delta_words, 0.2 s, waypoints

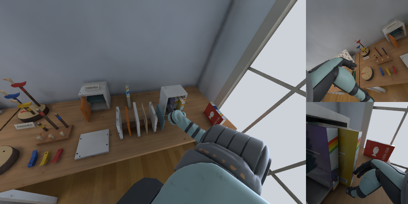R 220 594 506, -15 82 55, 97 0 26, 37, tips 13 14 104, 18 64 105, 3 64 106. L -522 190 37, 0 100 0, 71 0 -71, 81, tips 13 10 103, 18 -89 104, 3 -90 105. Base. Head -45 40. Camera 1431, 3 68 74, 100 -5 0

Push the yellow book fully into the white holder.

R left 9 away 20 tipaway 0t500499500i500499500m500500500 L away 1 B500500500
